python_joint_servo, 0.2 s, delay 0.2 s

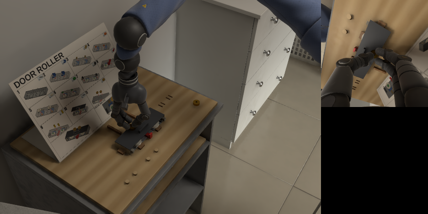R joints 14 108 -28 114 -71 10 158, 474 -725 79, 1 0 -100, 66 -75 0, 2, tips 0 -13 175, 15 11 177, -15 11 177. Torso joints 625. Base. Camera 956 56 1023, -44 -57 -69, -79 61 0
arm.servo_j([0.249, 1.881, -0.489, 1.986, -1.235, 0.178, 2.759])
arm.gripper.move(0.002)
arm.move_thumb(0.000, -0.013, 0.175)
arm.move_index(0.015, 0.011, 0.177)
arm.move_middle(-0.015, 0.011, 0.177)
torso.move(0.625)
base.move(0.000, 0.000, 0.000)

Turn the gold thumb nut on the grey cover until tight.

arm.servo_j([0.186, 1.921, -0.470, 1.988, -1.181, 0.205, 2.079])
arm.gripper.move(0.009)
arm.move_thumb(0.000, -0.017, 0.176)
arm.move_index(0.015, 0.015, 0.178)
arm.move_middle(-0.015, 0.014, 0.178)
